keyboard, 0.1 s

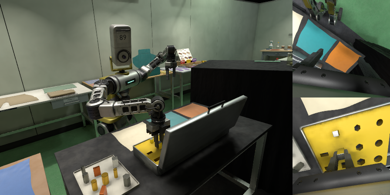R 36 479 729, 0 100 0, 81 0 59, 19. L 180 275 1342, 0 100 0, 53 0 85, 110. Base. Camera 557, -2 31 95, 100 6 0

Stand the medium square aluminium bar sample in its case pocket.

R> f2 x6
